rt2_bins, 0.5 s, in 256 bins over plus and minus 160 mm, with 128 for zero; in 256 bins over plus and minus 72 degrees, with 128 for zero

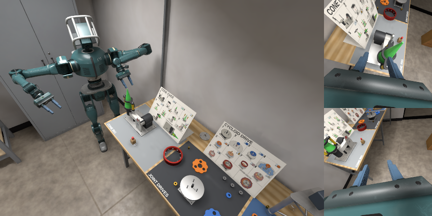R 434 -353 299, 67 46 -58, 57 -82 0, 53. L 408 197 310, 65 17 -74, 25 -97 0, 53. Base. Camera 1490 -184 1088, -61 41 -67, 52 85 5

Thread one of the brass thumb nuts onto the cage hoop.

0 128 128 128 128 128 128 133 189 170 87 128 128 108 142 128 128 128
